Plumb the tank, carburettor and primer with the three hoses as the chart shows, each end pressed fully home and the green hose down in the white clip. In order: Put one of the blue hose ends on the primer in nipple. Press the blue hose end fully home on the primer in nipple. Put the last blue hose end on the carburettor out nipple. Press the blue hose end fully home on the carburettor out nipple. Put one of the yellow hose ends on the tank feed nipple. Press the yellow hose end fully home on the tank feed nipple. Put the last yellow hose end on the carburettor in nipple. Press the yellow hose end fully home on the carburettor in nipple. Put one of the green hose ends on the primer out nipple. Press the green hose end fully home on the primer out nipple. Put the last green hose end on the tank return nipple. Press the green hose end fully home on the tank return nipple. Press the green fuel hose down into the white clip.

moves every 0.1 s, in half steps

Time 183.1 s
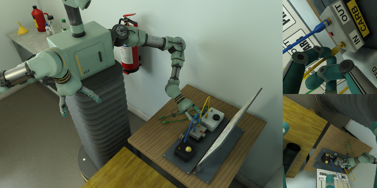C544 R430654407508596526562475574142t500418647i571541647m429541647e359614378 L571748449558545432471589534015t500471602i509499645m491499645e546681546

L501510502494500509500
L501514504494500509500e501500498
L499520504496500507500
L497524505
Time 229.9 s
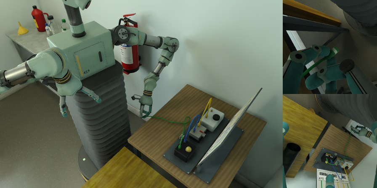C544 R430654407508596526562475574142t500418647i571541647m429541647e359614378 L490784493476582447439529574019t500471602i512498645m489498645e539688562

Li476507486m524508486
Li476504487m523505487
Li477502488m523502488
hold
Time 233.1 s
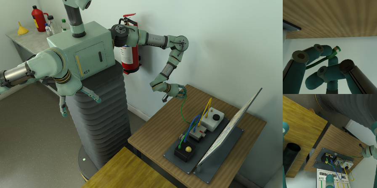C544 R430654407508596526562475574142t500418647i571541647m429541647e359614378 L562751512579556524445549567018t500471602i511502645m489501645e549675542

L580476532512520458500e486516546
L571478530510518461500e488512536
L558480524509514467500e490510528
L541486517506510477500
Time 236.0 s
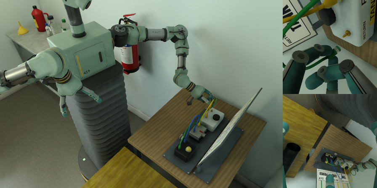C544 R431654407508596526562475574142t500418647i571541647m429541647e359614378 L597743479578551464452586519018t500471602i511502645m489501645e549665553

L502506484
L500504492
L499502496
hold
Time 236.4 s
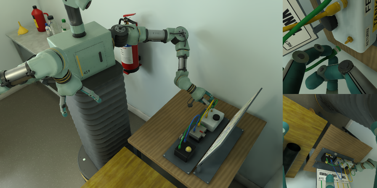C544 R431654407508596526562475574142t500418647i571541647m429541647e359614378 L598744476578551463452586519018t500471602i511502645m489501645e549667551

hold
hold
L498498501
L498502501
L495508503501500498500e502504484
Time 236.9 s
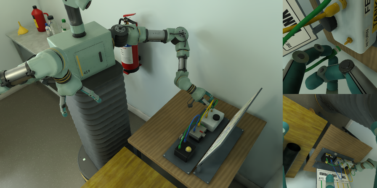C544 R430654407508596526562475574142t500418647i571541647m429541647e359614378 L598745476578551463452586519018t500471602i511502645m489501645e549667550

L495510503
L495510503
L497510503501500498500
L498510501
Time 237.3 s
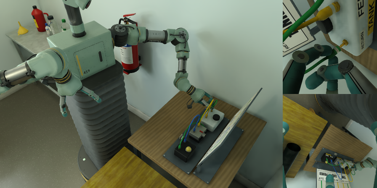C544 R430654407508596526562475574142t500418647i571541647m429541647e359614378 L597747477578551463453586519018t500471602i511502645m489501645e550667549

L498510501
L496510499
L496510501
L496510501
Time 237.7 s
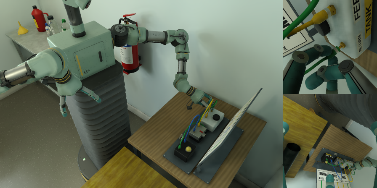C544 R430654407508596526562475574142t500418647i571541647m429541647e359614378 L597749477578550463453587519018t500471602i511501645m489500646e550669548

hold
L498506501
hold
hold
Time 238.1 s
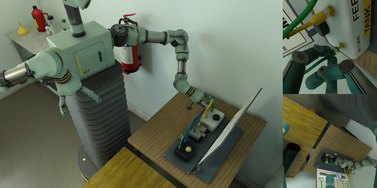C544 R430654407508596526562475574142t500418647i571541647m429541647e359614378 L597749477579550463454587519018t500471602i511500646m489499646e550669548

L497508503
L495512503
L495512503
L495514503
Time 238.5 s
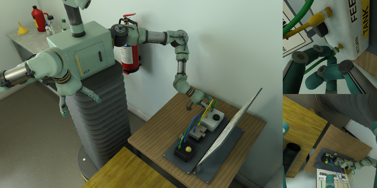C544 R430654407508596526562475574142t500418647i571541647m429541647e359614378 L597750477579550463454587519018t500471602i511499646m489498646e549670547

L495512503
hold
hold
hold
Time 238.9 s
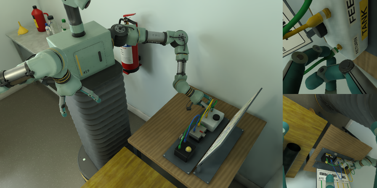C544 R430654407508596526562475574142t500418647i571541647m429541647e359614378 L597750477579549463454587519018t500471602i510498646m489497646e549670547

Li511493499m488493500
Li513493498m487493498
Li513494498m487494498
Li512493500m491495500
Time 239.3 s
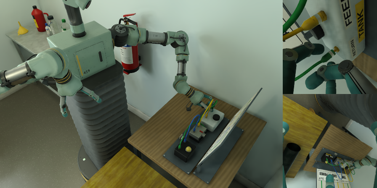C544 R431654407507596526562475574142t500418647i571541647m429541647e359614378 L597752477578551463453586519035t500471602i522491644m478491644e549671547

Li502496502m499497502
Li497498502m503499502
Li495500502m504500501
hold
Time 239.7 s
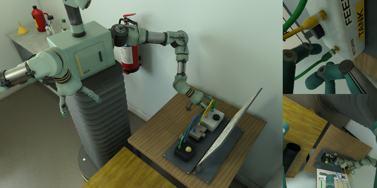C544 R430654407508596526562475574142t500418647i571541647m429541647e359614378 L596752477578550463453586519036t500471602i521488646m479489646e549671547

Lm502500500
hold
hold
hold
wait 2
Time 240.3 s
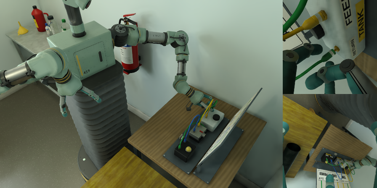C544 R430654407508596526562475574142t500418647i571541647m429541647e359614378 L597752477578550463453586519034t500471602i520489647m480488646e549671547

hold
L498496501
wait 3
L496490501
L496486501502502499500
